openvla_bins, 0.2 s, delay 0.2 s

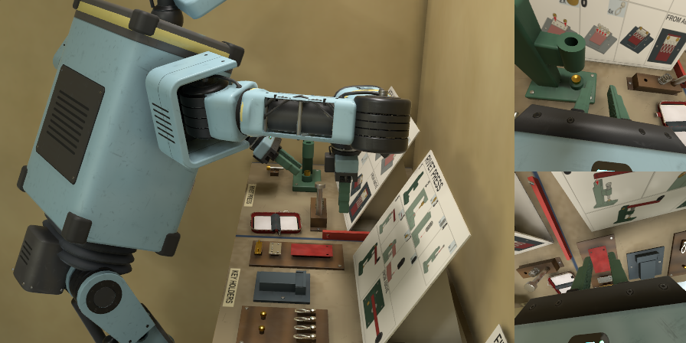R 189 70 1628, -1 93 36, -7 35 -93, 30. L 105 -10 2033, 79 61 9, -16 34 -92, 28. Base. Camera 781, 1 -94 -35

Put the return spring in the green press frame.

128 128 128 128 128 128 70 132 134 92 129 131 137 73 128 128 128
